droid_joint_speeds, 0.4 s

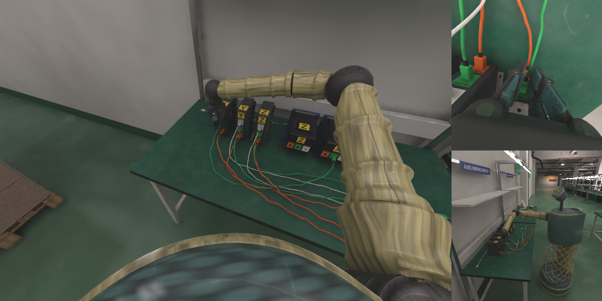R joints 101 27 69 88 -89 -74 91, 850 -74 100, 13 -7 -99, 50 86 0, 15. Torso joints 626. Base. Head -8 47. Camera 129 -11 675, 68 -9 -73, -14 -99 0

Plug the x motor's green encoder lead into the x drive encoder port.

[0.00, 0.00, 0.00, 0.00, 0.00, 0.00, 0.02, 0.78, 0.000, 0.000, 0.000, 0.000, 0.00, 0.00]
